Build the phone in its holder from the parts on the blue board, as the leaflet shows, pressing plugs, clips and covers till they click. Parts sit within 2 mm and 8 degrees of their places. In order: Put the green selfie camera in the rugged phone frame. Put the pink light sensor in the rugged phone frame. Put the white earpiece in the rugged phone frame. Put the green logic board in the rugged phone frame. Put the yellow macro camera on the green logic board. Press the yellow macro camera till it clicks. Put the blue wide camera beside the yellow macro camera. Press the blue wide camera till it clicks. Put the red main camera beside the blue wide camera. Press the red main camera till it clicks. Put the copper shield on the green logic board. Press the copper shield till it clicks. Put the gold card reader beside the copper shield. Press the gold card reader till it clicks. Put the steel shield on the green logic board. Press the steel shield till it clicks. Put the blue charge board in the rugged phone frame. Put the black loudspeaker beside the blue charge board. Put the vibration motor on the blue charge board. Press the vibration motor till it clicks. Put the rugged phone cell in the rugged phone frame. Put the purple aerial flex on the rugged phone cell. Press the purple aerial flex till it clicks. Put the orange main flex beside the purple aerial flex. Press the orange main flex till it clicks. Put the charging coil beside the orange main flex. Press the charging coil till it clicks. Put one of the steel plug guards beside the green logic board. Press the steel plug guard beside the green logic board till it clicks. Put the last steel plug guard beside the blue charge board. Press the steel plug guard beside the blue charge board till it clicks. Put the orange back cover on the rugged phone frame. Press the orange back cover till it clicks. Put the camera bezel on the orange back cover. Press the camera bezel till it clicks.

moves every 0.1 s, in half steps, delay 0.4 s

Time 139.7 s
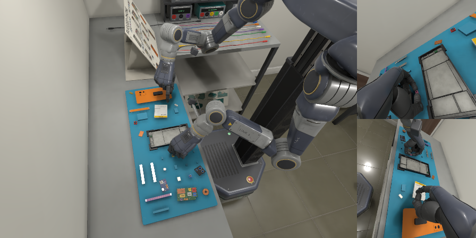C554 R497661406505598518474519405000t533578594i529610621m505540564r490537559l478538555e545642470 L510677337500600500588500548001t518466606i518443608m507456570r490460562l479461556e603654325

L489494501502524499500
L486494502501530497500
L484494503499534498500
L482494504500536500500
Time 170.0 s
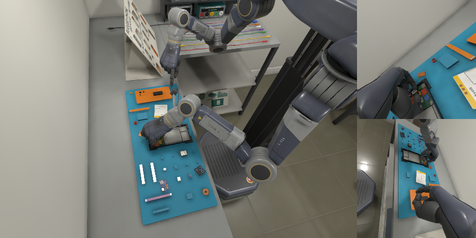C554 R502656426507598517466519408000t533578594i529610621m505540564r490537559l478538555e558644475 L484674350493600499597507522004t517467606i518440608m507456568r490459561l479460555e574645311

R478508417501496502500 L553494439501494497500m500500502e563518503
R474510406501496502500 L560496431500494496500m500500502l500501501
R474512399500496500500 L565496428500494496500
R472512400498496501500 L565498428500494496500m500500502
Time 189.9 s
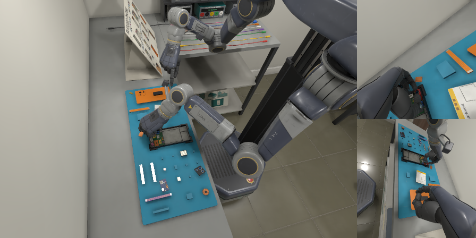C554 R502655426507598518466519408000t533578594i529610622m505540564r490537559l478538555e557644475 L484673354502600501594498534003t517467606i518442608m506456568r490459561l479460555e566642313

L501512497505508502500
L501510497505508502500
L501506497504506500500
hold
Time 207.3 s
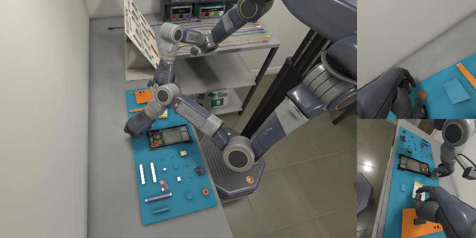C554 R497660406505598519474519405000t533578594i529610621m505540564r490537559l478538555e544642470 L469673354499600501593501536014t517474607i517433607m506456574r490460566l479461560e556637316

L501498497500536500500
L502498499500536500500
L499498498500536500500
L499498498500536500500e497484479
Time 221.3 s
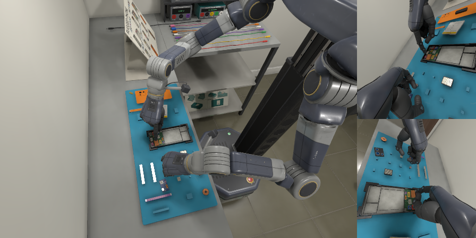C554 R488664359505598518472519406000t533578594i528610622m505540564r490537559l478538555e519630444 L506668314500600501594500465008t518470607i518437608m507457574r490460566l479461560e601645300

R501510502
R501506502
R501504502
R503502501500504500500i500501499
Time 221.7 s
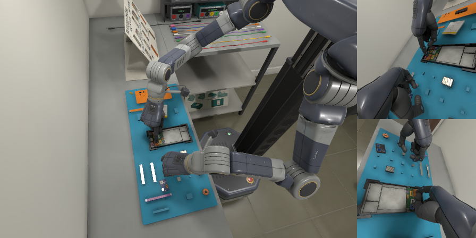C554 R488669359505598519474519405000t533578594i528610622m505540564r490537559l478538555e520631444 L506668314500600501594500465008t518470607i518437608m507457574r490460566l479461560e601645300

R505502502500508500500
R507500501500512500500
R509500500500514500500i500499500
R509500500500512500500i500499500
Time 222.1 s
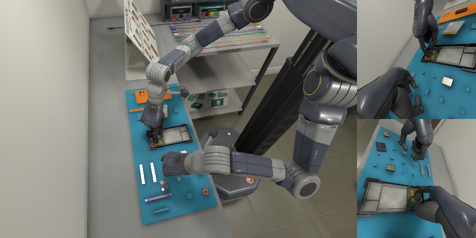C554 R488670359505598518473519406000t533578594i529610622m505540564r490537559l478538555e520632444 L506668315500600500594500465008t518470607i518437608m507457574r490460566l479461560e601645300

R507500501500510500500
hold
Ri500499501
R501492502i500498501
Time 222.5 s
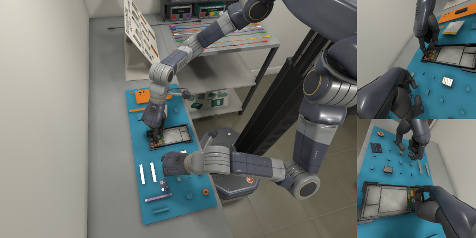C554 R489670359507598517465519408000t533578594i529610621m505540564r490537559l478538555e522634444 L506668314500600501594500465008t518470607i518437608m507457574r490460566l479461560e601645300

R501484502502498499500
R495470503500486500500i500499500
R490462503500476500500i500501500
R492474502500482500500
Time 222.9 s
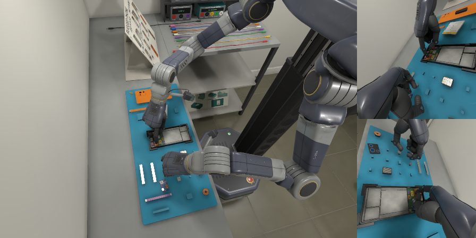C554 R489670359507598517463519409000t533578594i529610621m505540564r490537559l478538555e522634444 L506668314500600501594500465008t518470607i518437608m507457574r490460566l479461560e601645300

hold
R501498502
hold
R501500502
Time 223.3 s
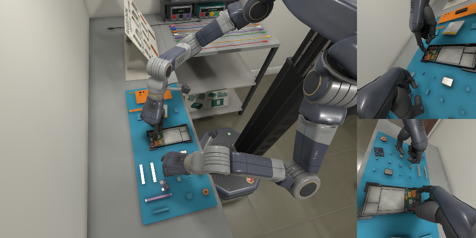C554 R488664359505598518474519405000t533578594i529610621m505540564r490537559l478538555e518630443 L506668314500600500594500465008t518470607i518437608m507457574r490460566l479461560e601645300

R501514502
R501526502
R501526502
R501520502
R502514504
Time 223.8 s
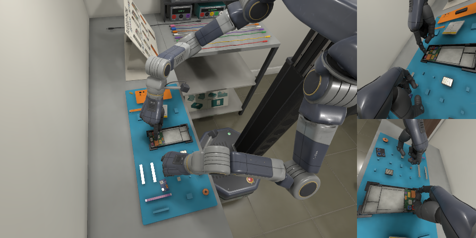C554 R488664359505598518474519405000t533578594i529610621m505540564r490537559l478538555e518630443 L506668314500600501594500465008t518470607i518437608m507457574r490460566l479461560e601645300

R502508504
R503502501501502502500
R504500500501504502500
R505500502500506500500
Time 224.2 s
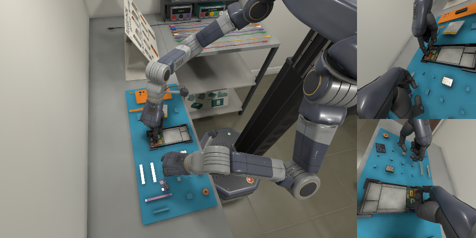C554 R488670359505598518474519405000t533578594i529610622m505540564r490537559l478538555e521632444 L506668314500600501594500465008t518470607i518437608m507457574r490460566l479461560e601645300

R505500502500508500500
R504500500500506500500
hold
R503504501
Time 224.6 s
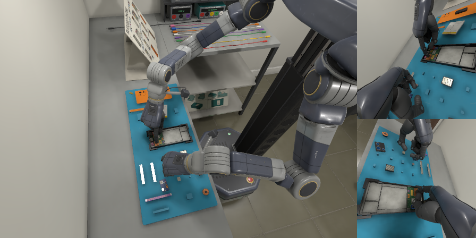C554 R488670359505598518472519406000t533578594i529610621m505540564r490537559l478538555e521633444 L506668314500600501594500465008t518470607i518437608m507457574r490460566l479461560e601645300

R503510501e496496502
R502518504
R502526504
R504538503
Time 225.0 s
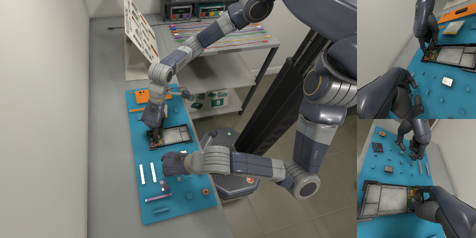C554 R488670359506598518469518407000t533578594i529610622m505540564r490537559l478538555e522633444 L506668315500600501594500465008t518470607i518437608m507457574r490460566l479461560e601645300

R503546501
R504546503i499501499
R504540503
R503522501
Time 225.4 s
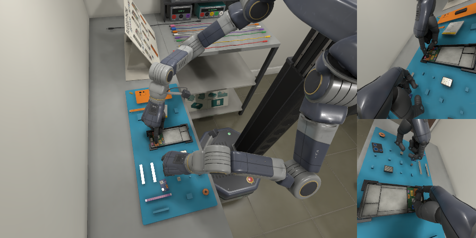C554 R488671359505599514469515406000t533578594i529609622m505540564r490537559l478538555e522634445 L506668315500600500594500465008t518470607i518437608m507457574r490460566l479461560e601645300

R503502501i499499500
R503484501i499500500
R503470501i499499501
R503458501i500500501
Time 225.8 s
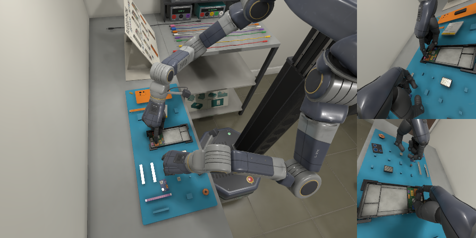C554 R488672359504599510469511406000t533578594i529609621m505540564r490537559l478538555e524635446 L506668315500600500594500465008t518470607i518437608m507457574r490460566l479461560e601645300

R504458503i501501501
R504472503
hold
hold
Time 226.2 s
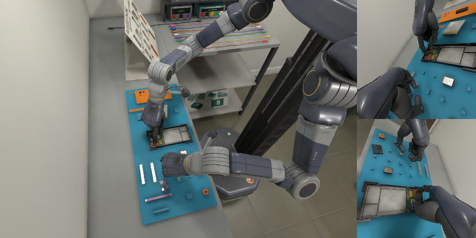C554 R488666359506598517469518407000t533578594i528609621m505540564r490537559l478538555e520632444 L506668314500600501594500465008t518470607i518437608m507457574r490460566l479461560e601645300

hold
R499498521500504500500
R499496543498506501500
R498498565495510503500e529520550
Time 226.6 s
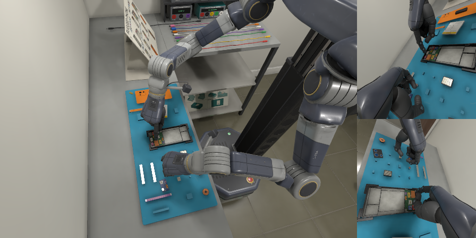C554 R489663359506598518469519407000t533578594i529610622m505540564r490537559l478538555e519631443 L506668314500600501594500465008t518470607i518437608m507457574r490460566l479461560e601645300

R495500582493512503500
R494500598492514502500
R494502607492516502500
R494504607493516503500
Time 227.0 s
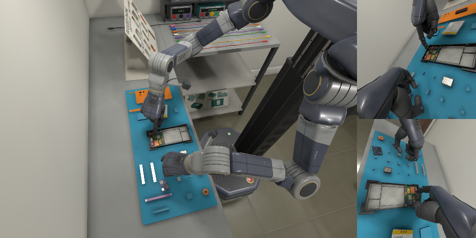C554 R488663367506599516465517408000t533578594i529610622m505540564r490537559l478538555e523633450 L506668314500600501594500465008t518470607i518437608m507457574r490460566l479461560e601645300

R494504607494516505500e576530543
R494506607494516505500e576526534
R494508607493514503500
R494508598493514503500
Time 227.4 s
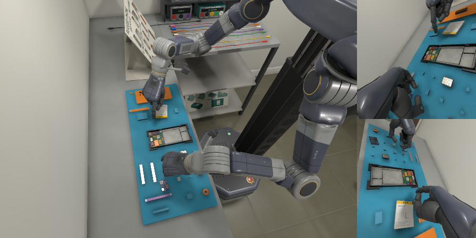C554 R486663389505599509454510412000t533578594i529610622m505540564r490537559l478538555e538641463 L506668315500600501594500465008t518470607i518437608m507457574r490460566l479461560e601645300

R495508587495514504500
R497510568497510504500
R498508547498506501500
R499504525500504500500
